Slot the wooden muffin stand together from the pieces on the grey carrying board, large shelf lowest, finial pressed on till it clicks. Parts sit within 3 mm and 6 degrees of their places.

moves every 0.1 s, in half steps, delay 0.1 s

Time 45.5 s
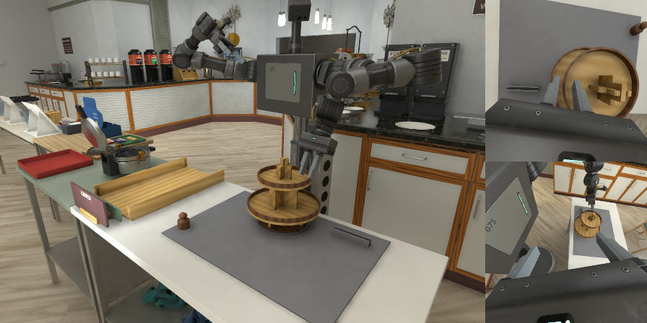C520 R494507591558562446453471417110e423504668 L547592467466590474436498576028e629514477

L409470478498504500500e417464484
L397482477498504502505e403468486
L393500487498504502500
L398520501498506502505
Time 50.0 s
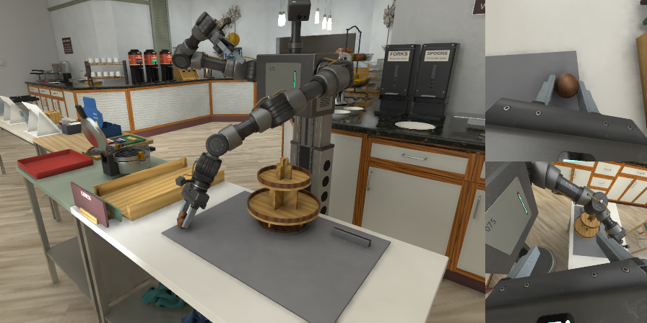C520 R494507591558562446453471417110e423504668 L445638474457586474449500586041e529549507

L502470500
L500478500
L500490500
L500496500
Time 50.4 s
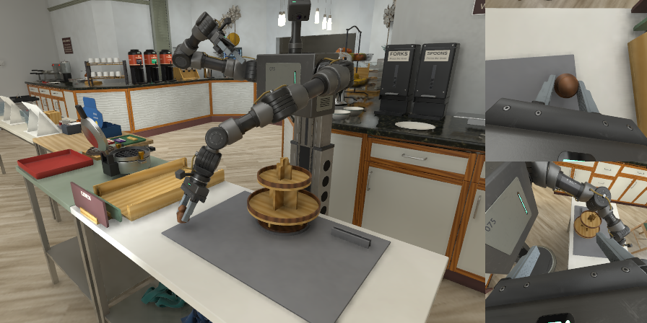C520 R494507591558562446453471417110e423504668 L446633474457586474449500586041e530544504

hold
hold
L512490499
L526480501
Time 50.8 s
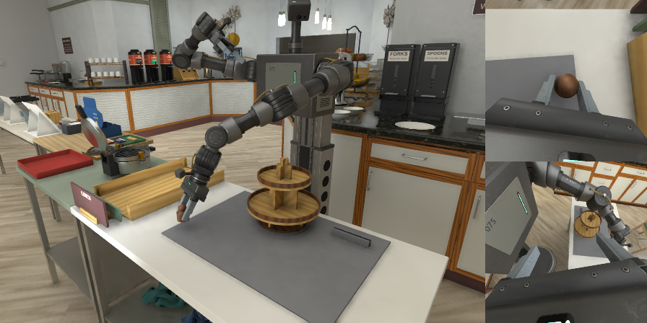C520 R494507591558562446453471417110e423504668 L446632475457586474449500586041e530544504

L546462504
L564450507e559440435
L576440506e565430437
L582436506e571436443
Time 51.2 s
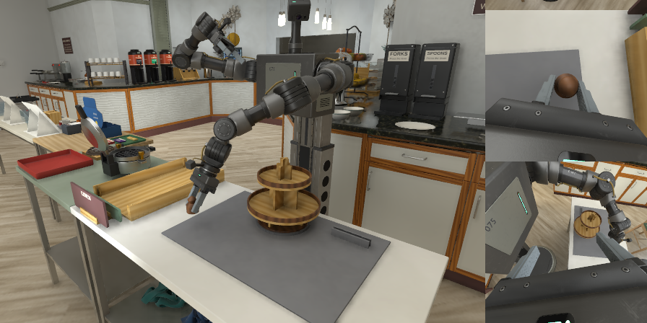C520 R494507591558562446453471417110e423504668 L456624475456586474448500586041e539535494

L582434508
L584434508
L584434506
L584436506
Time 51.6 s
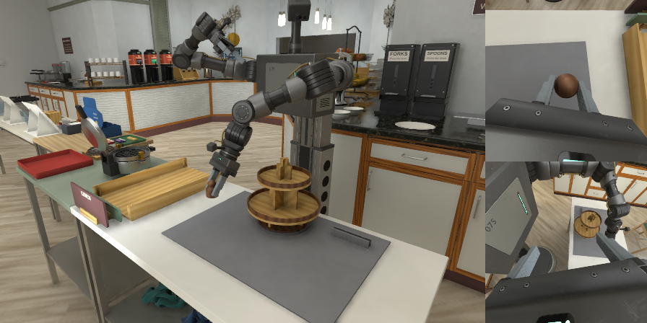C520 R494507591558561446453471417110e423504668 L473610477456586474448500586041e555523482

L584434506
L584434508
L584432506
L584434506e574450491
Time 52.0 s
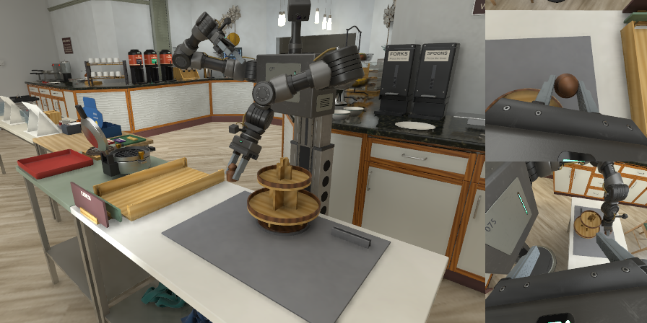C520 R494507591558562446453471417110e423504668 L491596478456586474449499586041e572513476

L582436506
L582436506
L584436506
L586440506
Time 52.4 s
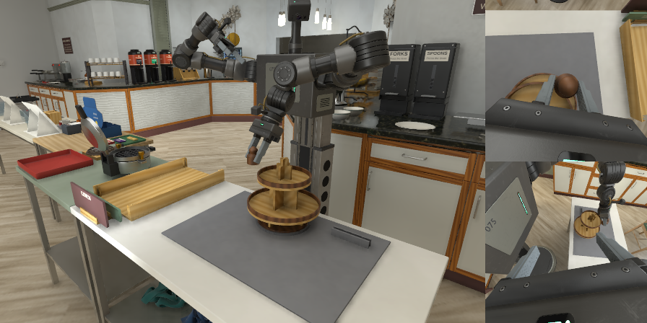C520 R494507591558562446453471417110e423504668 L508583480456586474449499586041e589504474

L586458508
L584480508
L572502505
L556516503
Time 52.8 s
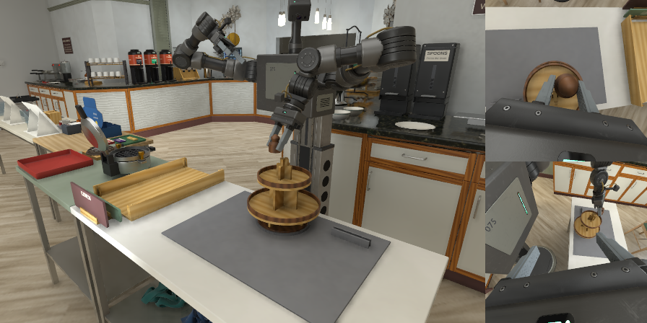C520 R494507591558562446453471417110e423504668 L525575481456586474449499586041e607501475

L532518503
L512510501500500498500
L502504500
hold
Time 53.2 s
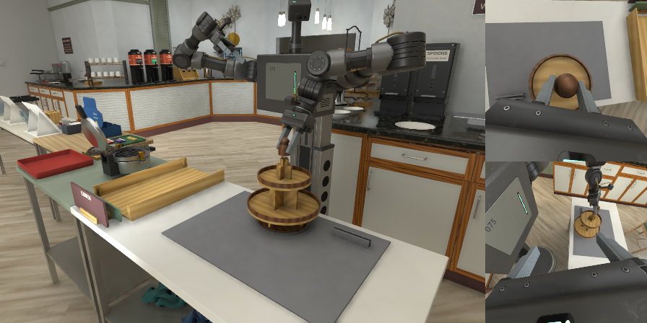C520 R494507591558562446453471417110e423504668 L531578482457586474449500586041e615504475

hold
hold
L502504500e500498500
L500510502e498496500
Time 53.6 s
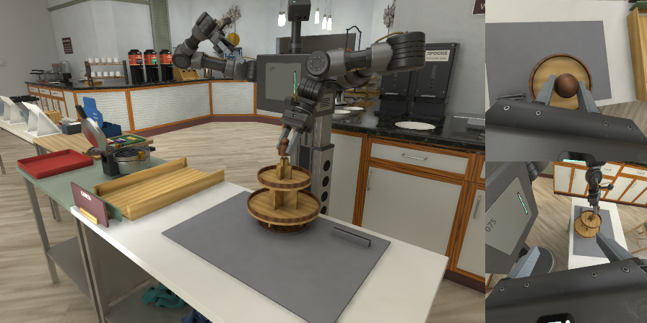C520 R494507591558562446453471417110e423504668 L531578482457587474449500586041e615504475

L500514502500500502500
L500518500
L500522500
L500524500
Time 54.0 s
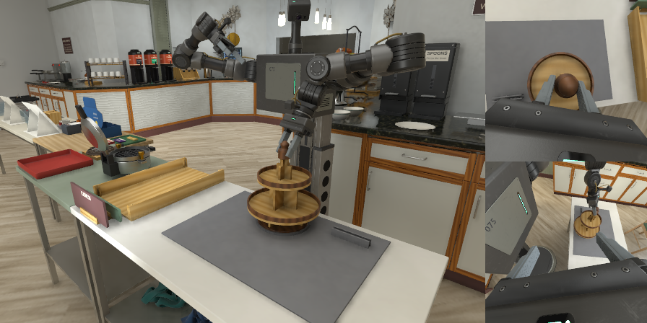C520 R494507591558562446453471417110e423504668 L531582482456586474448499586041e615505475

L500524500
L500526500
L500522500
L500518500
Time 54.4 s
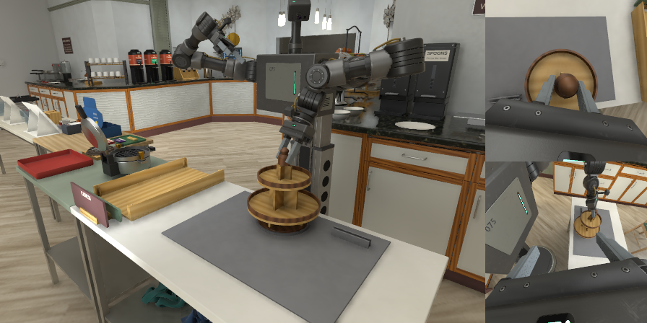C520 R494507591558562446453471417110e423504668 L531587482456586474449499586041e614508474

L502518500
L502522500
L500520500
hold
hold
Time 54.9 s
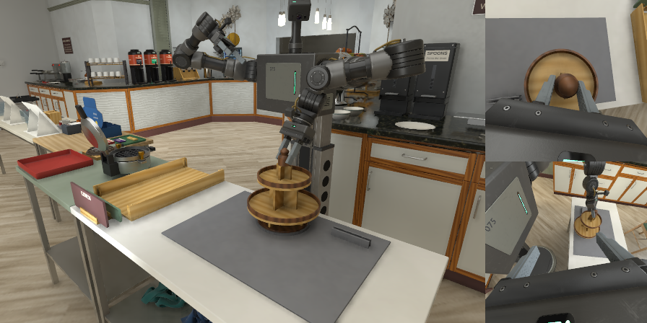C520 R494507592558562446453471417110e423504668 L531587482455585473448500586041e614509474

L500518500
L500514500
L500508500
L500502500
L500498500
L500496500
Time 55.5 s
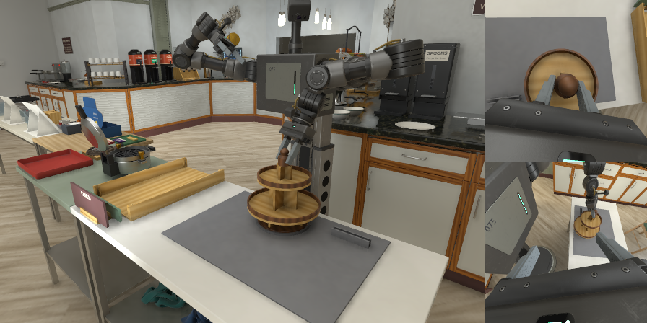C520 R494507591558562446453471417110e423504668 L531587482456586474448500586041e614509474

hold
hold
hold
L500498502500500500527
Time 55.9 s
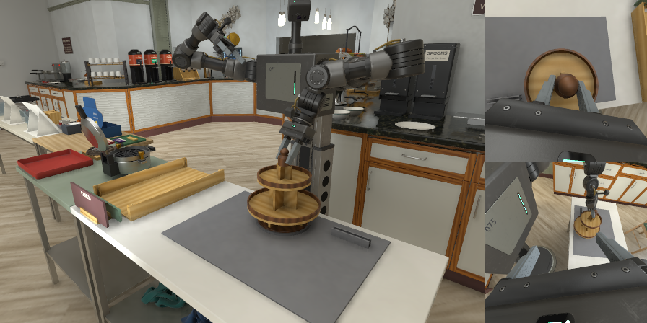C520 R494507591558562446453471417110e423504668 L531587482456586474449499586041e614509474

hold
hold
hold
hold
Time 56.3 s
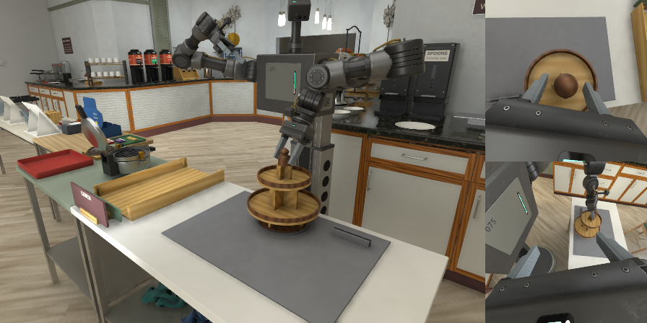C520 R494507591558562446453471417110e423504668 L531586482456586474448500586068e614509474

L502490500
L502474500
L502452500
L504436500
L518428493e529464515
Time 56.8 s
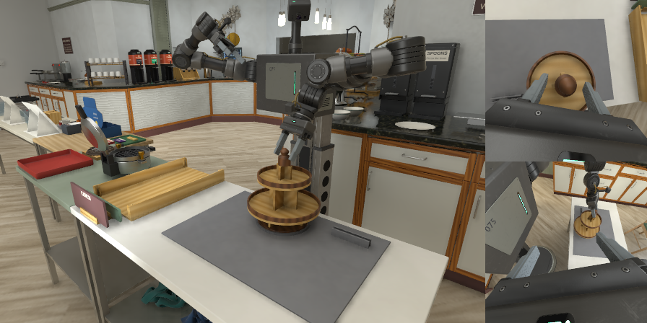C520 R494507591558562446453471417110e423504668 L531581482456586474449499586068e615506475

L535434484
L563448475
L585462466
L596474461
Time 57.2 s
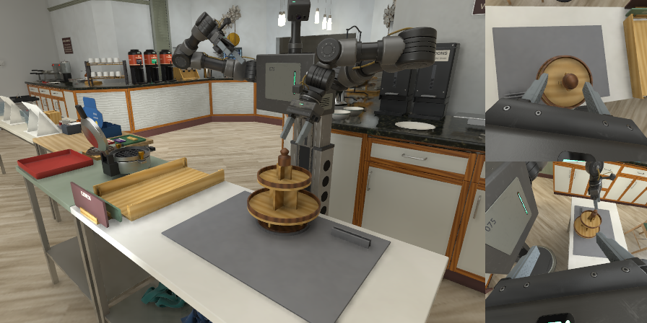C520 R494507591558561446453471417110e423504668 L538568479456586474449500586068e626502478

L592482464
L569488473
L545492482
L522496491
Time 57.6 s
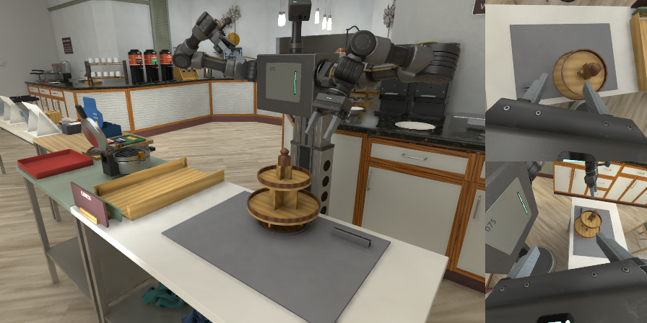C520 R495507591558562446453471417110e423504668 L556563472455586474449499586068e646513485

hold
hold
hold
hold
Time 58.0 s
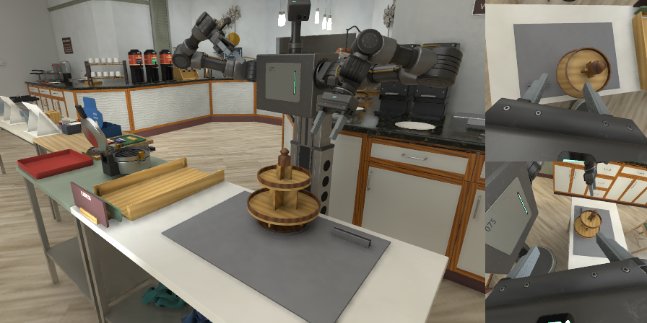C520 R494507591558562446453471417110e423504668 L559563471456586474449499586068e648515486

hold
hold
hold
hold
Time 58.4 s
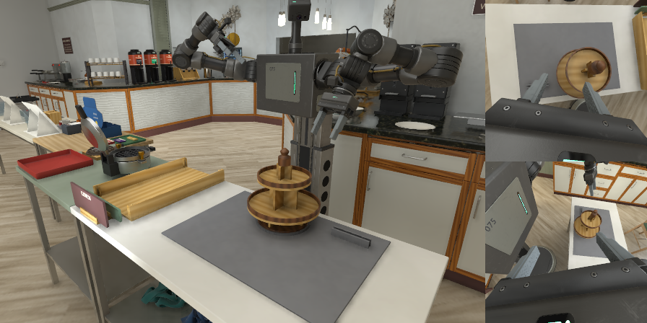C520 R494507591558562446453471417110e423504668 L559563471456586474448499586068e648515486

hold
L500500500
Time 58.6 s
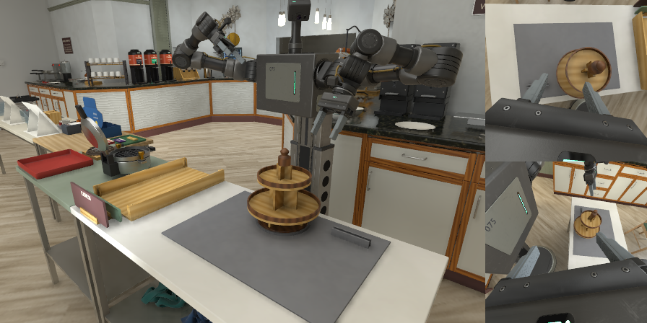C520 R494507591558562446453471417110e423504668 L559563471456586474448499586068e648515486

done
